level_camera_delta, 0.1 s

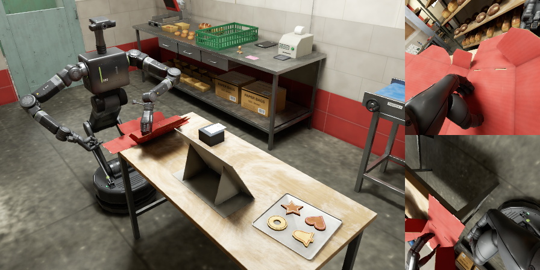R -665 1053 1766, 89 -1 46, 14 96 -25, 0, tips 21 44 80, 18 47 124, 6 43 74, -10 40 66, -22 39 60. L -396 1041 1851, 0 100 -1, 14 1 99, 60, tips 16 -10 124, 21 -85 125, 4 -84 125, -12 -85 122, -26 -84 111. Base. Camera 1879, -2 50 86, 100 4 0

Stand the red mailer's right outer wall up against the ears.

R509514476500504510500t500500499i499501501m500501500r500500500l501499500 L499508504501501500503t499504500i500500500m500502501r500500500l499497499 B500500500
